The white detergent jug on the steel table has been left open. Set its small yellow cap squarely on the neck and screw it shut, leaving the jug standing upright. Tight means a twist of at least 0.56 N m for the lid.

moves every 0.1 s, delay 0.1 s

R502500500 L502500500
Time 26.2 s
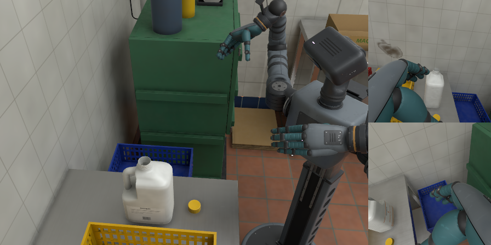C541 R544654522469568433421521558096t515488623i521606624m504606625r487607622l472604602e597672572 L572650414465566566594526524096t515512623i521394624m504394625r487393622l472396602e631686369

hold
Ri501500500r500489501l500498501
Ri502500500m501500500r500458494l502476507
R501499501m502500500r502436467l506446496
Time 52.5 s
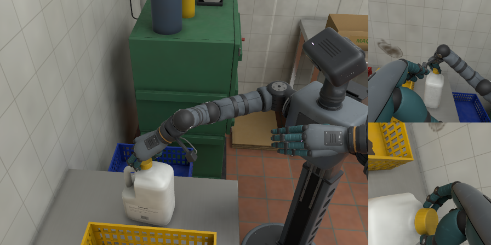C541 R469701438480591535413500451044t507516624i525574625m506577625r489543556l478542551e522689487 L572650414465566566594526524096t515512623i521394624m504394625r487393622l472396602e632686369

Rt504491500i499511500m500509500r500499502l500500503
Rt506491500i499516500m500512500r500498506l501498505
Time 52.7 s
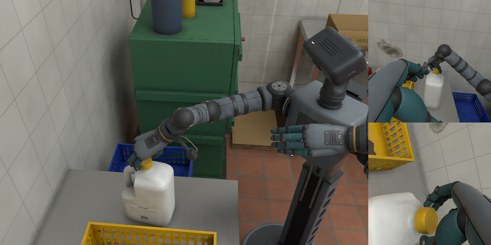C541 R469701438480591535413500451051t508512624i525578625m506580624r490542557l478542552e522689488 L572650414465566566594526524096t515512623i521394624m504394625r487393622l472396602e632686369

R501500500500499500500t506494501i499512501m500508501r500499504l501497505
Rt504500500i499501500m500500501l501498504
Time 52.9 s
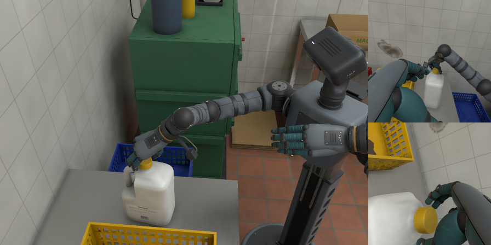C541 R469701438480591535413500451064t512507624i525587625m506587625r490541560l478541555e522689488 L572650414465566566594526524096t515512623i521394624m504394625r487393622l472396602e632686369

R502494502t502497500i499501500m500503500r501498503
R503486503t501496500i500502500m500503500r501498503l500500502
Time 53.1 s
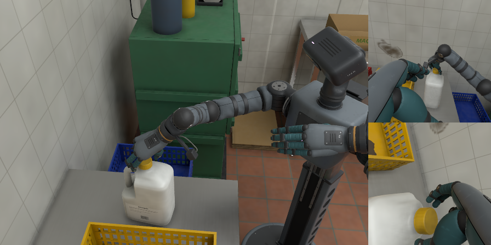C541 R469701438480591535413500450065t514507624i524587625m506587625r490541561l478539557e522689488 L572650414465566566594526524096t515512623i521394624m504394625r487393622l472396602e632686369

R508477505500498500500r500499503
R515471508500495500500r500500502l500500502
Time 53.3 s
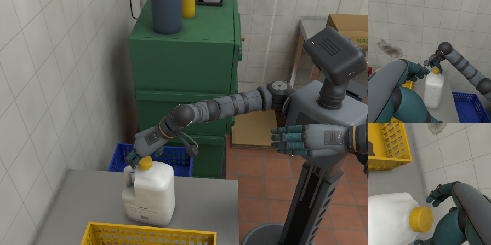C541 R470696439479591535414500449072t514503624i524590625m506590625r490539564l478539558e522686487 L572650414465566566594526524096t515512623i521394624m504394625r487393622l472396602e632686369

R523471513500492500500
R529475518500491500500t501500500r500501502
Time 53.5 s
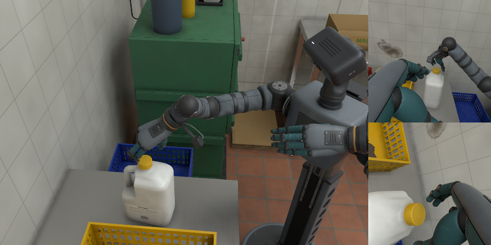C541 R475689441477591534417500444073t514503624i524591625m506590625r490539565l478539559e521684490 L572650414465566566594526524096t515512623i521394624m504394625r487393622l472396602e632686369

R532481520500491500500e496496519
R532487519500491500500e496491526
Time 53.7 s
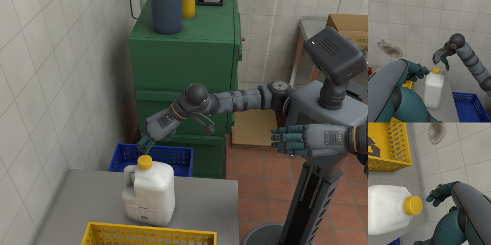C541 R482685445474591532421499438073t515503624i524591625m506590625r490540566l478539559e521684494 L572650414465566566594526524096t515512623i521394624m504394625r487393622l472396602e631686369

R526493516500493499500e497488526
R517496511500496498500e499489518
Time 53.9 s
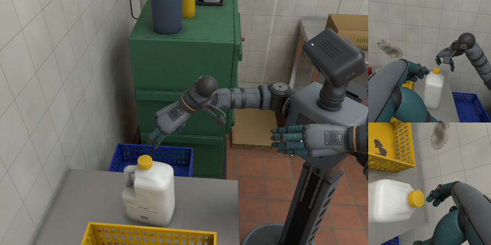C541 R487683449472591530425499434073t515503624i524591625m506590625r490540566l478539559e520681501 L572650414465566566594526524096t515512623i521394624m504394625r487393622l472396602e631686369

R510499506500498499500e500493508
hold
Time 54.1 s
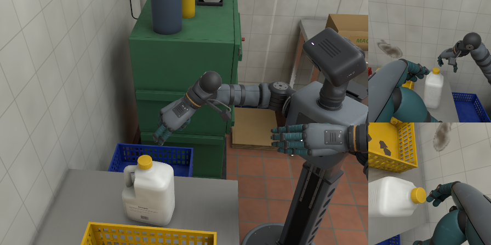C541 R490683450472591530426500432073t515503624i524591625m506590625r490540566l478539559e520680503 L572650414465566566594526524096t515512623i521394624m504394625r487393622l472396602e631686369

hold
hold
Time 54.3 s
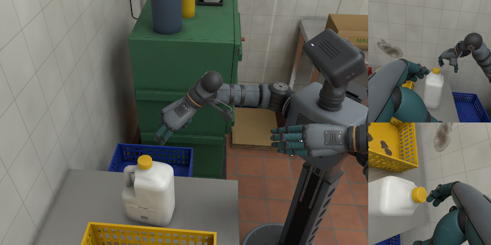C541 R490683450472591530426500432073t515503624i524591625m506590625r490540566l478539559e520680503 L572650414465566566594526524096t515512623i521394624m504394625r487393622l472396602e631686369

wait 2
R501499501
R500498501
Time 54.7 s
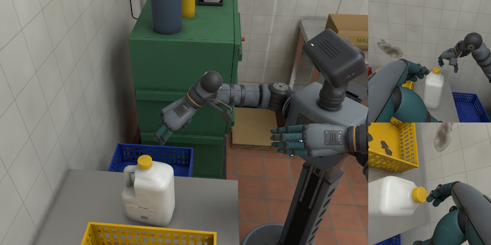C541 R490683450472591530426500432073t515503624i524591625m506590625r490540566l478539559e520680503 L572650414465566566594526524096t515512623i521394624m504394625r487393622l472396602e631686369

hold
hold
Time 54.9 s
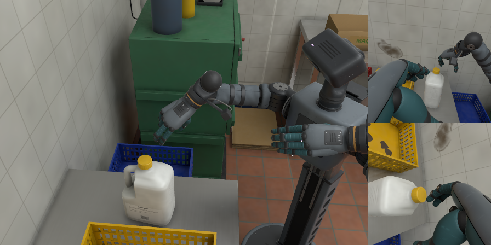C541 R489682450472591530426500432073t515503624i524591625m506590625r490540566l478539559e520680503 L572650414465566566594526524096t515512623i521394624m504394625r487393622l472396602e631686369

hold
hold
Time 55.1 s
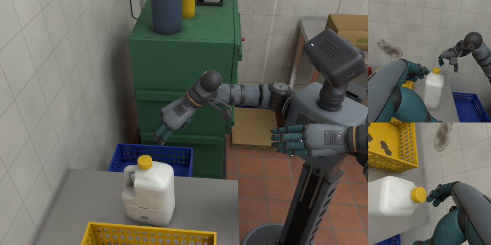C541 R489682450472591530426500432073t515503624i524591625m506590625r490540566l478539559e520680503 L572650414465566566594526524096t515512623i521394624m504394625r487393622l472396602e631686369

hold
hold
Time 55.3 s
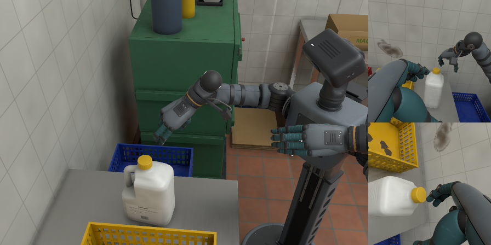C541 R489682450472591530426500432073t515503624i524591625m506590625r490540566l478539559e520680503 L572650414465566566594526524096t515512623i521394624m504394625r487393622l472396602e631686369

hold
hold
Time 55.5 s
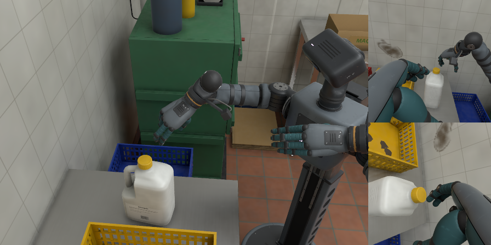C541 R489682450472591530426500432073t515503624i524591625m506590625r490540566l478539559e520680503 L572650414465566566594526524096t515512623i521394624m504394625r487393622l472396602e631686369

hold
hold
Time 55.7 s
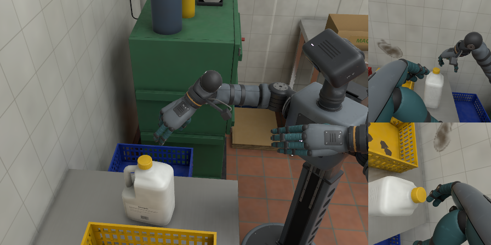C541 R489682450472591530426500432073t515503624i524591625m506590625r490540566l478539559e520680503 L572650414465566566594526524096t515512623i521394624m504394625r487393622l472396602e631686369

done
